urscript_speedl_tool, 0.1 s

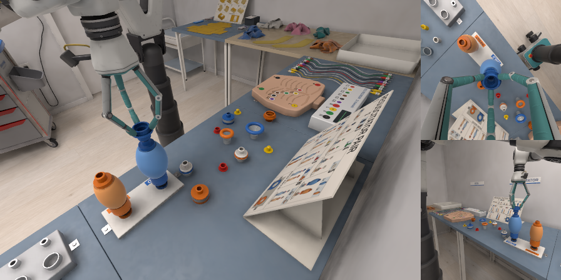R -189 289 384, 0 100 0, 42 0 91, 37, tips 0 -23 199, 21 13 199, -22 13 199. Base. Camera 540, -4 67 74, 100 6 0

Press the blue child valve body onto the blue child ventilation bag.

speedl(in_tool([0.001, 0.002, 0.018, 0.00, 0.00, 0.00]), a=5)
rq_move(223)
set_thumb([0.000, 0.000, 0.000])
set_index([0.000, 0.000, 0.000])
set_middle([0.000, 0.000, 0.000])
set_base([0.000, 0.000, 0.00])
